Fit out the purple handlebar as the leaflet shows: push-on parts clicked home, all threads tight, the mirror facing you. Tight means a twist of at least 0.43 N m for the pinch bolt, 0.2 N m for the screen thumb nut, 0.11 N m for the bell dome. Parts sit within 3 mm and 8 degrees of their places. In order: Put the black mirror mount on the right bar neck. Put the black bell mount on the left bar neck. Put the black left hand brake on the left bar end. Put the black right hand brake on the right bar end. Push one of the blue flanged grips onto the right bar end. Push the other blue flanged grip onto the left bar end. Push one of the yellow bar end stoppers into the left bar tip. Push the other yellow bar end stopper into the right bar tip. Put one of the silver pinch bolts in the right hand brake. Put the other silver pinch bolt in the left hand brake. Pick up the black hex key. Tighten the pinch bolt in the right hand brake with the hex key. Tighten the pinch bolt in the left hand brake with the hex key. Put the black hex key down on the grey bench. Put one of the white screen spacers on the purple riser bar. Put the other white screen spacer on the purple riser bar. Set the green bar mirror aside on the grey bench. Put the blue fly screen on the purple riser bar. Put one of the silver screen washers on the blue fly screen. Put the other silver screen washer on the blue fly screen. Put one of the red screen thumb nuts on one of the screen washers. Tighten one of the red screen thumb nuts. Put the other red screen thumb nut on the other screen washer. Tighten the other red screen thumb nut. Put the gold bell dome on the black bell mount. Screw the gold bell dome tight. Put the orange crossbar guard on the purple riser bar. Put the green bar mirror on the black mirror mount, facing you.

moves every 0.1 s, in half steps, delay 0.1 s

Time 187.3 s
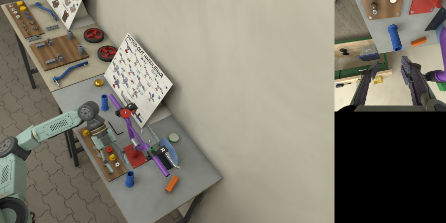C551 R489778398553560440581484556055e382782406

R530576532456504499500
R528560517469500499500
R523538499484500500500
R515520495493500499500
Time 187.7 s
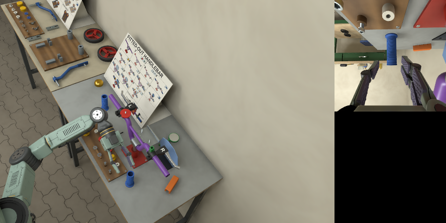C551 R495792403552540425582499557056e390797403

R508510497497500500500
R503504500499498502500
hold
R500500500500500500500
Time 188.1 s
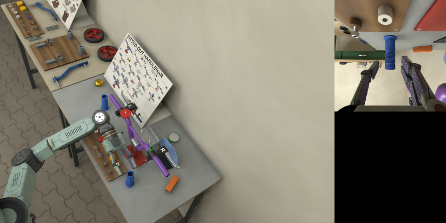C551 R497794402553537424582500557056e392799403

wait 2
R509506487
R517512475
R521516468
R521516470
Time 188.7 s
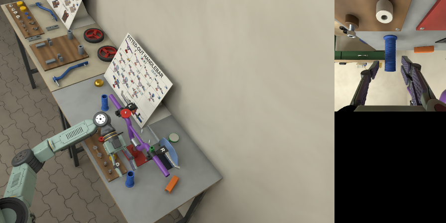C551 R498796399552538423583500556055e392800402

R514510478
R509506487
R504504493
hold
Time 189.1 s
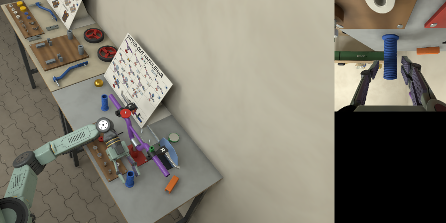C551 R502798394552538423582500557056e393802401

hold
hold
R500500500501500498460
R500500500501500498460
R500500500500500500460
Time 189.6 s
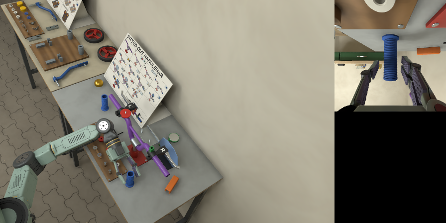C551 R502798394552538424583499556055e393803401

R502500501499498502460
R502500501500500500460
R500500500500500500463
hold
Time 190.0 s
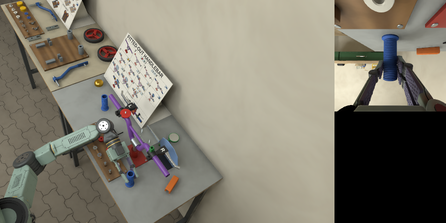C551 R502798394553538424582500557031e393803401

hold
hold
hold
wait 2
R503470497504498501500
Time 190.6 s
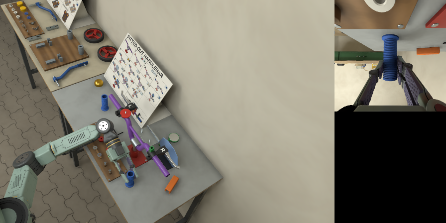C551 R502798394553537424582500557030e393803401

R508442491512496505500
R524428473528492514500e506426535
R541432456538486520500
R550438446545484524500
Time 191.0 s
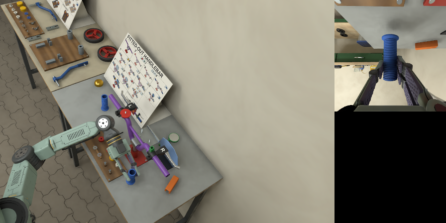C551 R503790393553544428581499559030e394794406

R553442446553484525500
R553454448554488524500
R558462447555488525500e587346510
R563476446557488523500e604350491
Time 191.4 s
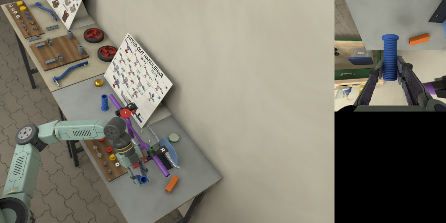C551 R515777380547578459575489565030e403763413

R568488448559490520500e616356471
R572500449561490519500
R574504453559490518500e642404439
R577500455559490515500e660452430
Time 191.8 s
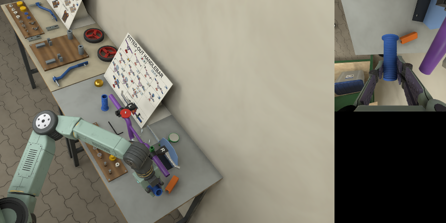C551 R530774369534594499573474563030e428733408

R580486461558490513500e656470416
R578460472556488512500e637456399
R565440490552488511500
R535456509536492508500
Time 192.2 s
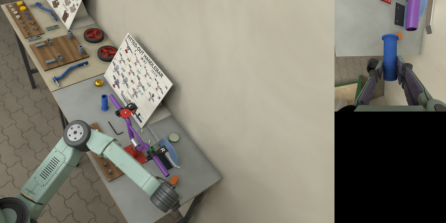C551 R546770361523589540572457554030e460722390

R506490524519496503500e518502486
R496506526509498502500e504522511
R497506516e504522511
R498504506502498501500e503512505
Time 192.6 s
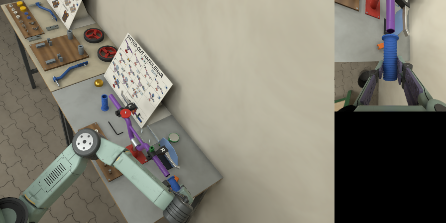C551 R550765364518580557571450549030e467720383

hold
hold
R500500500
hold
hold
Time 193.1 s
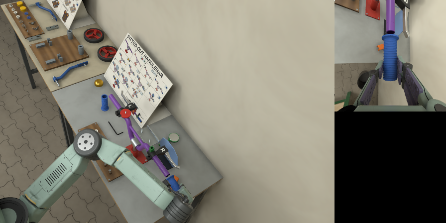C551 R550765365517580557571450549030e467721384

hold
R499500504
R498500506
R495500509
R494500510
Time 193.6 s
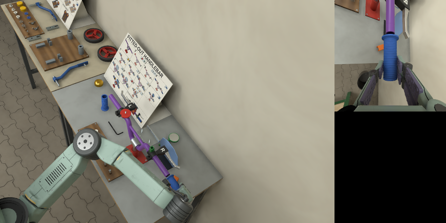C551 R550765366517580557571450549030e467721384

R494498510
R492498509
R492500509
R495500509
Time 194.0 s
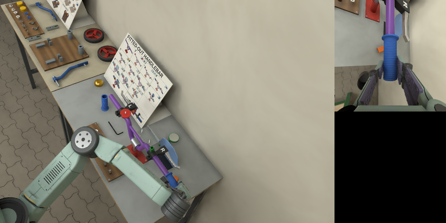C551 R548765368517580557571450549030e465721386

R498500506
hold
hold
R484500521
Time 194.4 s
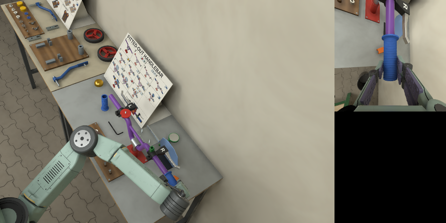C551 R547765369517580557571450549030e464721387

R471500541
R465500552
R465500552
R466500550
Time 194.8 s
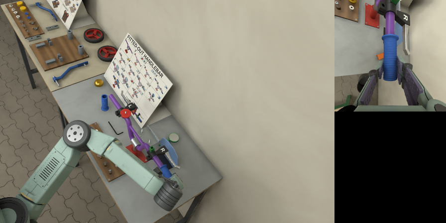C551 R542765377517580557571450549030e457721391

R466500547
R475500537
R483500525
R490502518502500501500
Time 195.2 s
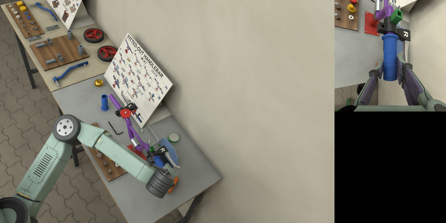C551 R536765386517580557571450549030e448721397

R490504518503500503500
R490504520503498503500
R490506523503496503500
R490506523
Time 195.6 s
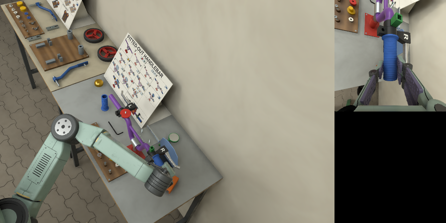C551 R535765387517580558572450549030e446721397

hold
hold
R498502506502500501500
R504498493498502499500
R505498491
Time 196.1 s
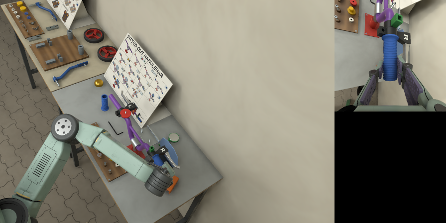C551 R535765387517580558571450549030e446721397

R504498493
hold
hold
R502498494498502499514
hold
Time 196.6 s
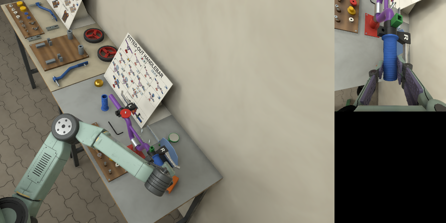C551 R535765387517580558571450549030e446721397

hold
R501500498
hold
hold
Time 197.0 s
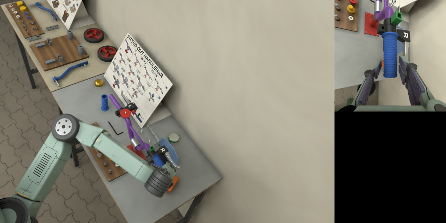C551 R535765386518580557572450549044e447721397

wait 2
R495476485500500500511
R486454474
R461444493503508500500
R437450530504518501500
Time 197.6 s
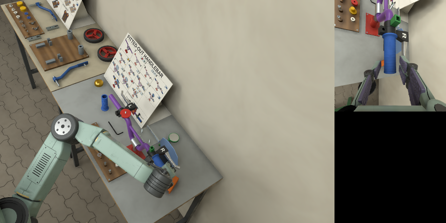C551 R534760383518580557571450548049e446718396

R420460560507524501500e386504538
R418470575508526499500
R417478582510528501500
R413480583514530502500
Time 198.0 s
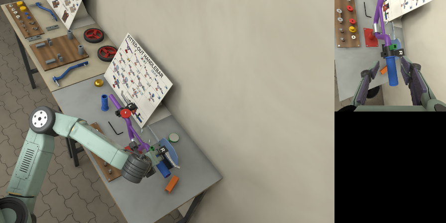C551 R519751393528577557578447534055e425718402

R415486582514532502500
R413492583516532503500
R415504582517532505500
R416514578520532504500
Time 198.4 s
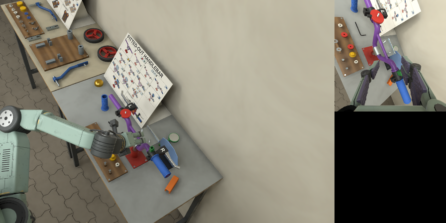C551 R501748411540572557584446509055e394729406

R415526575522534506500
R417538573523532507500
R424548574522532509500
R430554577523532510500
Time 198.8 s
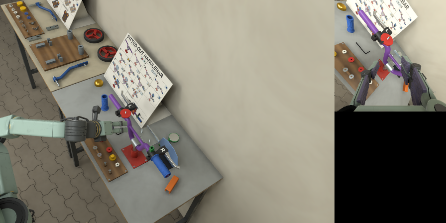C551 R482753427551565556584450480055e368748401

R436556582525532511500
R444556584525530511500
R452556591523530513500
R455556596525530514500
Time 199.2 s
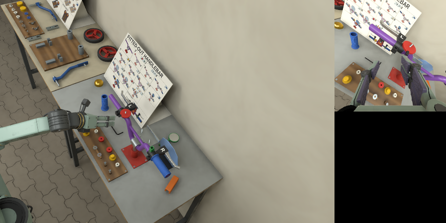C551 R469765444560559554580462453055e353767391

R461554596523526513500
R465554600523526513500
R468554603523524513500
R468554603523524513500
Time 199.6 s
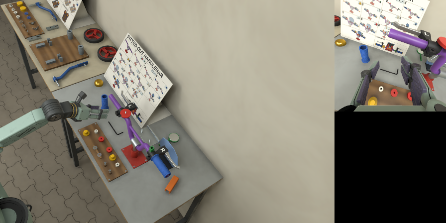C551 R460777465565556551570479432055e351777388

R471552600521522513500
R475550592518518510500
R490540571512512508500
R504528546507506504500
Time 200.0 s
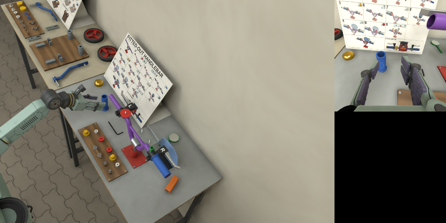C551 R454788486569555548559496420055e356783391

R510516525506502502500
R505510512
hold
R502500501500500500500
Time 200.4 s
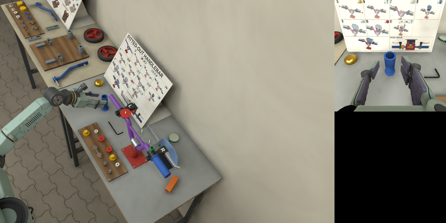C551 R454793493569554548557500418055e361784394

hold
hold
hold
R510506506
R521516513
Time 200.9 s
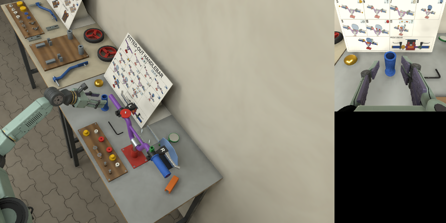C551 R455793493569554548557500418055e361784394

R525522517499500502500
R522520517
R518514513
R512510508
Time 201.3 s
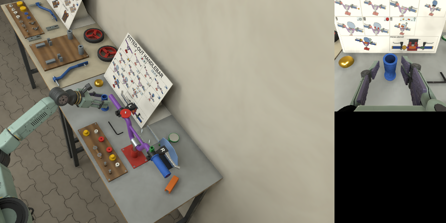C551 R459796497569555547557500418055e365784397

hold
hold
hold
R500500500500500500460
R500500500500500500460
